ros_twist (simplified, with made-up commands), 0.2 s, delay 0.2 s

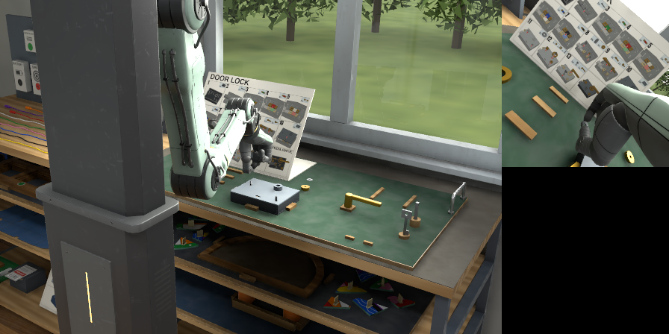R 620 162 50, 1 0 -100, 99 13 1, 3, tips 22 40 128, 24 70 130, 8 53 80, -13 51 71. Base. Camera -800 -758 735, 78 51 -37, 55 -83 1

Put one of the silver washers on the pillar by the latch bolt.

twist: {linear: {x: -0.123, y: -0.082, z: 0.017}, angular: {x: 0.00, y: -0.06, z: 0.00}}
gripper: {position: 0.000}
thumb: {thumb_x: 0.005, thumb_y: 0.007, thumb_z: -0.002}
index: {index_x: 0.003, index_y: -0.008, index_z: -0.004}
middle: {middle_x: 0.000, middle_y: -0.001, middle_z: -0.007}
ring: {ring_x: 0.000, ring_y: 0.002, ring_z: -0.010}
cmd_vel: {linear: {x: 0.000, y: 0.000}, angular: {z: 0.00}}
